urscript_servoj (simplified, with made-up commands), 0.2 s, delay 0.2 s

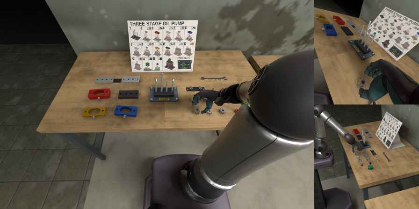R joints 13 8 -22 124 53 57 -96, 382 -53 50, -12 19 -97, 84 54 1, 46, tips 15 17 124, 21 77 125, 4 77 126, -12 78 122, -27 80 109. Torso joints 570. Camera 13 155 595, 57 1 -82, 2 -100 0
servoj([0.2219, 0.1408, -0.3754, 2.1699, 0.9255, 0.9871, -1.6814])
rq_move(134)
set_thumb([0.015, 0.017, 0.124])
set_index([0.021, 0.077, 0.125])
set_middle([0.004, 0.077, 0.126])
set_ring([-0.012, 0.078, 0.122])
set_little([-0.027, 0.080, 0.109])
set_torso([0.570])

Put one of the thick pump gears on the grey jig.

servoj([0.2316, 0.1935, -0.3643, 2.1967, 0.9882, 0.9489, -1.7640])
rq_move(133)
set_thumb([0.015, 0.016, 0.124])
set_index([0.021, 0.078, 0.125])
